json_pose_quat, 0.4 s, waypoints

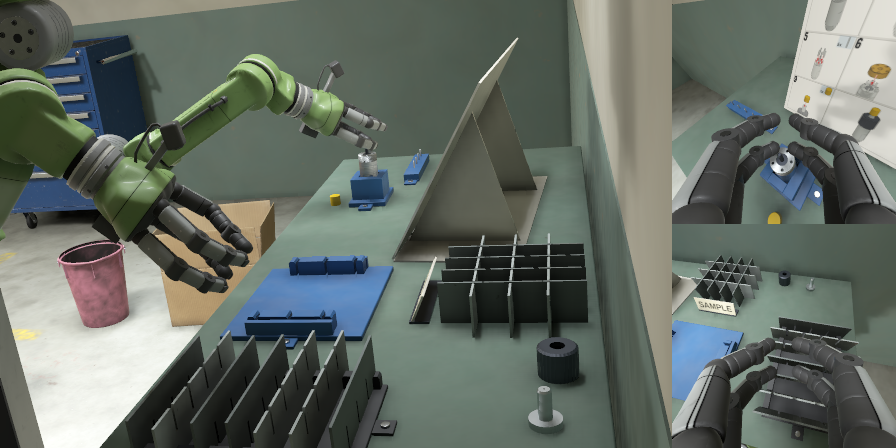R 598 -304 167, 69 16 -71, 23 -97 0, 17, tips 18 -16 146, 18 17 146, -18 17 146, -18 -17 146. L 596 411 129, 65 55 -53, 57 -81 -16, 8, tips 18 12 147, 18 -12 147, -18 -12 146, -18 13 146. Base. Camera 947 -1048 469, -28 91 -32, 96 25 -12
{"right": {"position": [0.598, -0.304, 0.167], "rotation": [0.044, -0.918, -0.107, -0.380], "gripper": 0.017, "thumb": [0.018, -0.016, 0.146], "index": [0.018, 0.017, 0.146], "middle": [-0.018, 0.017, 0.146], "ring": [-0.018, -0.017, 0.146]}, "left": {"position": [0.596, 0.411, 0.129], "rotation": [0.211, -0.844, -0.226, -0.439], "gripper": 0.008, "thumb": [0.018, 0.012, 0.147], "index": [0.018, -0.012, 0.147], "middle": [-0.018, -0.012, 0.146], "ring": [-0.018, 0.013, 0.146]}, "base": [0.000, 0.000, 0.000]}

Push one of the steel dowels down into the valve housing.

{"right": {"position": [0.599, -0.304, 0.167], "rotation": [0.043, -0.918, -0.107, -0.380], "thumb": [0.018, -0.017, 0.146]}, "left": {"position": [0.597, 0.411, 0.115], "rotation": [0.209, -0.845, -0.226, -0.437], "gripper": 0.009, "middle": [-0.018, -0.013, 0.147]}}
